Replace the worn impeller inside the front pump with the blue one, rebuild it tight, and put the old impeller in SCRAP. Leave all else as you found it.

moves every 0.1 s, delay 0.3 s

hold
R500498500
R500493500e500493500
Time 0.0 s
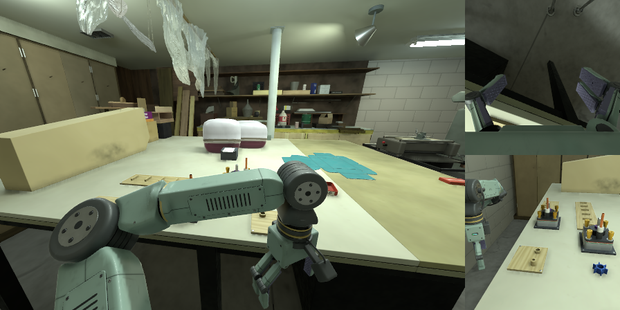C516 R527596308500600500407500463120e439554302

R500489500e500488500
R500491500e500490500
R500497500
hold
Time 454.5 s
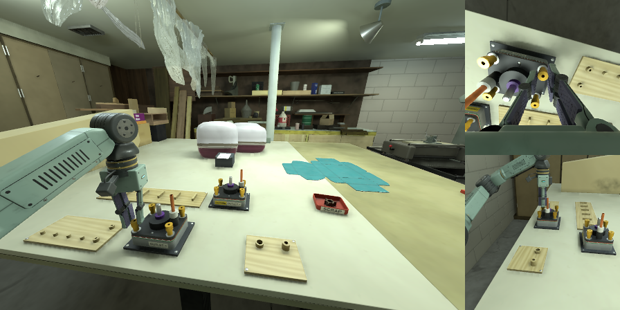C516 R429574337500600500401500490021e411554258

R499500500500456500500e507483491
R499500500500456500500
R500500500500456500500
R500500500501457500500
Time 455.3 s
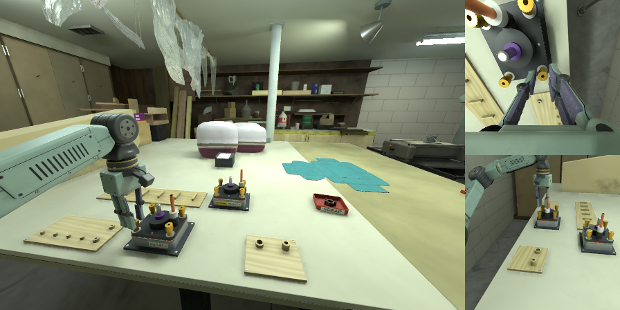C516 R429574336499600500473500404023e415544253

R501500500500525500500
R501500500500531500500
R500500500500530500500
R500500500500519500500
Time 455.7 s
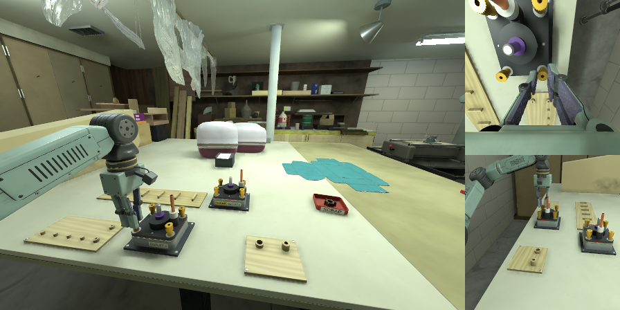C516 R429574337500600500477500403018e415545253

R501500500500507500500
hold
hold
R500500500500501500510
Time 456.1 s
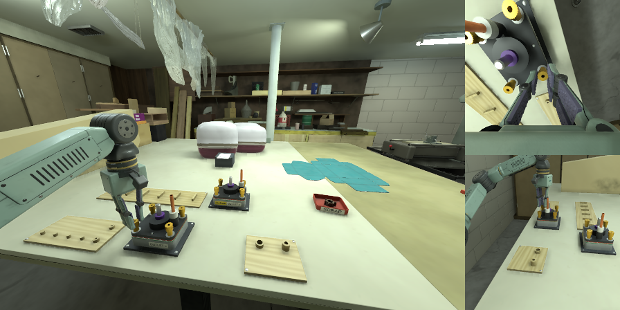C516 R429574337500600500446500416017e413549255

R500500499500501500506
R500500499500500500500
hold
hold
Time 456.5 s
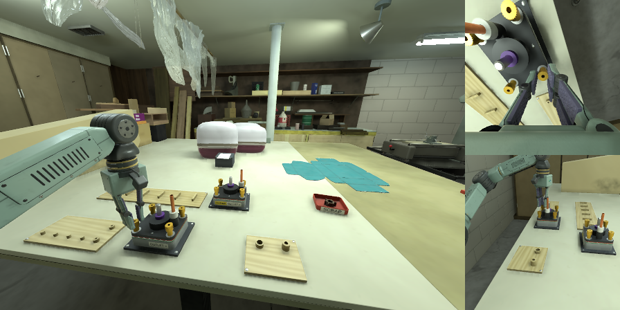C516 R429574337500600500445500417021e412549255

hold
R500500500500500500486
R500501500500502500500
R500501501500514500500
R500501500500526500500
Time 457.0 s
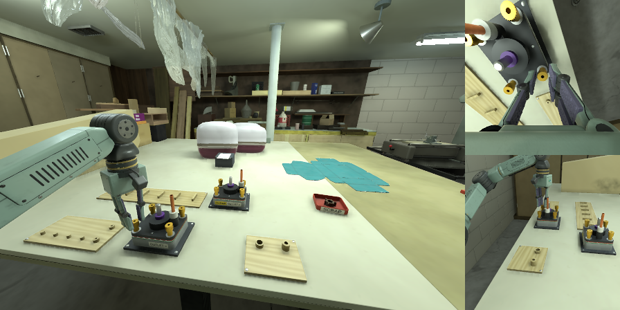C516 R429574336500600500445500416022e412549255

R501501500500531500500
R500501500500530500500
R501501500499519500500
hold
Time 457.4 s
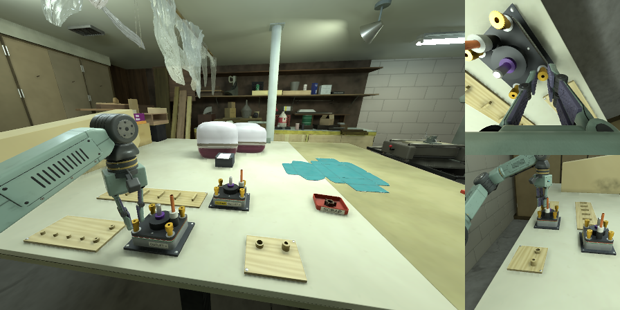C516 R429574337500600500425500433018e412551256

R501501500500502500500
hold
R501500500500503500500
R501500500500511500500e500501500
